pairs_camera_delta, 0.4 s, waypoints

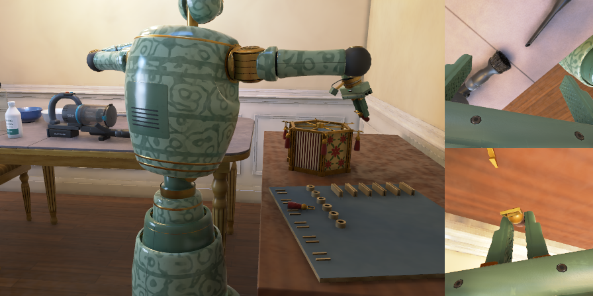R 538 -130 1532, 40 88 25, -43 -6 90, 15. L -276 -281 1853, 0 97 25, 41 23 -88, 110. Base. Camera 435, 1 -97 -25

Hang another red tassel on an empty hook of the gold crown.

R: position x=+9 y=+41 z=+1 rotation rx=-5.5 ry=-3.3 rz=+31.7 grip=-4 | L: position x=+0 y=+0 z=+0 | base forward=+0 left=+0 turn_left=+0.0
